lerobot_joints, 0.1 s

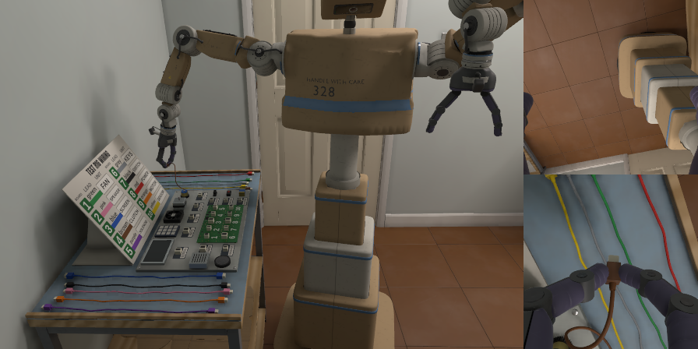R joints 35 109 -100 96 -26 -4 -86, 44 -704 95, -4 -24 -97, -98 22 -1, 5, tips 0 -9 144, 0 13 146. L joints 143 35 -123 103 -83 41 -122, 360 303 416, 0 0 -100, 0 -100 0, 126, tips 0 75 146, 0 -74 147. Torso joints 659. Base. Camera 1364 98 772, -86 -26 -45, -27 96 -5
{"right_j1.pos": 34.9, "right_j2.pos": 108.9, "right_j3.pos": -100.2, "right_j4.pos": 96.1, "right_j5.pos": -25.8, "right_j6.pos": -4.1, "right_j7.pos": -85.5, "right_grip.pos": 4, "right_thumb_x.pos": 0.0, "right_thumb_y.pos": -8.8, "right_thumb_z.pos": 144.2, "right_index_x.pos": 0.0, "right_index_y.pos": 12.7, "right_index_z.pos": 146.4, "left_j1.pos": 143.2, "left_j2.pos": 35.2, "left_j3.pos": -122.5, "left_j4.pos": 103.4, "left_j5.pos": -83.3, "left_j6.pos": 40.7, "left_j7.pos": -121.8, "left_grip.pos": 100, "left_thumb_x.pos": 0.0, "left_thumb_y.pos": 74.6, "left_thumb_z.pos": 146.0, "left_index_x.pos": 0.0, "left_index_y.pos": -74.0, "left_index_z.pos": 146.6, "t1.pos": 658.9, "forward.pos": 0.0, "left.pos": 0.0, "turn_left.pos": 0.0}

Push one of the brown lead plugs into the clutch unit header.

{"right_j1.pos": 36.9, "right_j2.pos": 110.6, "right_j3.pos": -99.7, "right_j4.pos": 94.4, "right_j5.pos": -29.1, "right_j6.pos": 8.3, "right_j7.pos": -76.3, "right_grip.pos": 0, "right_thumb_x.pos": 0.0, "right_thumb_y.pos": 16.5, "right_thumb_z.pos": 128.9, "right_index_x.pos": 0.0, "right_index_y.pos": -31.1, "right_index_z.pos": 114.5, "left_j1.pos": 143.2, "left_j2.pos": 35.2, "left_j3.pos": -122.5, "left_j4.pos": 103.4, "left_j5.pos": -83.3, "left_j6.pos": 40.7, "left_j7.pos": -121.8, "left_grip.pos": 100, "left_thumb_x.pos": 0.0, "left_thumb_y.pos": 74.6, "left_thumb_z.pos": 146.0, "left_index_x.pos": 0.0, "left_index_y.pos": -74.0, "left_index_z.pos": 146.6, "t1.pos": 658.9, "forward.pos": 0.1, "left.pos": 0.0, "turn_left.pos": 0.0}
